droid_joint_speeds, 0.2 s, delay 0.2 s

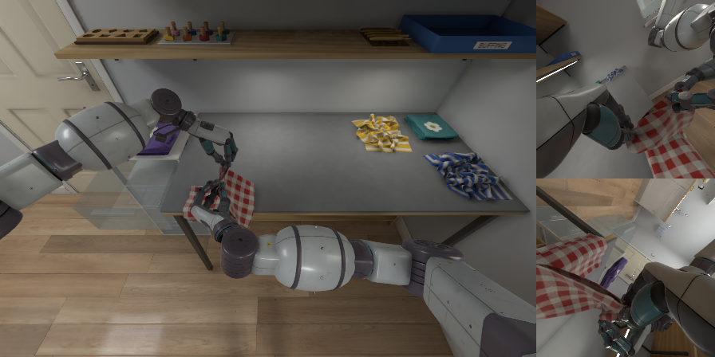R joints 56 24 -84 121 -34 -60 -22, 576 158 978, 100 -8 -4, 7 98 -18, 0, tips 21 46 153, 30 64 155, 5 56 152. L joints 77 47 -66 88 112 -65 -62, 702 147 972, -1 -19 -98, -1 98 -19, 0, tips 24 -45 154, 32 -64 155, 11 -61 155. Torso joints 523. Base. Head 0 49. Camera 161 0 1494, 66 0 -75, 0 -100 0

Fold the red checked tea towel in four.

[0.09, -0.31, -0.12, -0.27, 0.19, -0.22, -0.35, 1.00, 0.000, 0.000, 0.000, 0.000, 0.000, 0.000, 0.000, 0.000, 0.000, -0.13, 0.09, 0.08, -0.17, 0.20, -0.07, -0.34, 1.00, 0.000, 0.000, 0.000, 0.000, 0.000, 0.000, 0.000, 0.000, 0.000, 0.001, 0.000, 0.000, 0.00, 0.00, 0.00]
